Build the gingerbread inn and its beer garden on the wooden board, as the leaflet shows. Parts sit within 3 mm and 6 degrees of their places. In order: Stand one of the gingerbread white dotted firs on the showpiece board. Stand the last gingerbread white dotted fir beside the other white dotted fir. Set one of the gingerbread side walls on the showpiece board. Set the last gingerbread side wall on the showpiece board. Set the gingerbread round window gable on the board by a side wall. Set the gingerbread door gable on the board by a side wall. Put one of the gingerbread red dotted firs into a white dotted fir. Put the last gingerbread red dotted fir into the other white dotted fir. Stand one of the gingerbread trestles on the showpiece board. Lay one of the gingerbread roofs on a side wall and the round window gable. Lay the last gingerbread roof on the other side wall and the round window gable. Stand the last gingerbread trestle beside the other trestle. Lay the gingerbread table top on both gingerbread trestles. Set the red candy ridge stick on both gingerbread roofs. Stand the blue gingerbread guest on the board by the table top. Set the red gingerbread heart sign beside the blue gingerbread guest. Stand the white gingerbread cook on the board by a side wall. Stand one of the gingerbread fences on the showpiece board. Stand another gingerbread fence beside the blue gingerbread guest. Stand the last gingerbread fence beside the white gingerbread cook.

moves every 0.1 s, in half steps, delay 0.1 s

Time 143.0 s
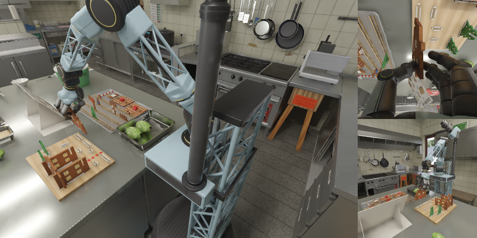C534 R358639465469593518440495420003t500490673i530534678m500516678r470534678e457505402

R534480407502502496500
R532482407
R532482407e555474470
R534480407e560470490
R534480409502500498500e556476490
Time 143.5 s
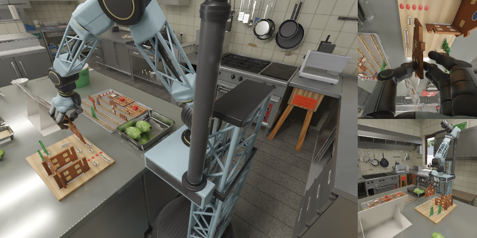C534 R367634439470594519439497421003t500490673i530534678m500516678r470534678e472498388

R533486411
R527496423
R522502439500500498500
R515512465
R505518486
